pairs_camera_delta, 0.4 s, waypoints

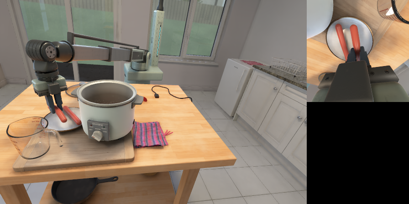R -381 25 628, -6 89 45, -66 30 -69, 16. Camera 1343, 11 -87 -48

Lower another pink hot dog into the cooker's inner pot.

position x=+2 y=-97 z=-53 rotation rx=+0.4 ry=+0.3 rz=-0.3 grip=-4
